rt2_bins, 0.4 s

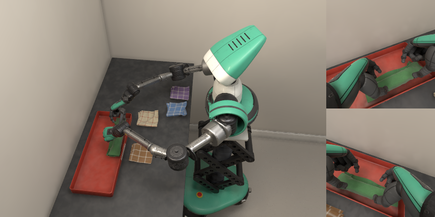R 624 67 947, -9 41 -91, 99 0 -10, 28, tips 15 17 124, 15 77 125, 6 43 74, -10 40 66, -21 39 59. L 622 170 948, -10 -40 -91, -99 0 11, 28, tips 15 -17 124, 15 -77 125, 7 -43 74, -10 -40 66, -22 -39 59. Base. Camera 229 1108 2229, 8 -67 -74, -99 -12 0

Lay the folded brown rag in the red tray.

0 123 120 130 126 128 130 173 128 126 128 128 130 128 128 128 128 128 128 128 128 128 128 126 131 129 130 127 121 181 128 128 128 128 128 128 128 128 128 128 128 128 128 128 128 128 128 128
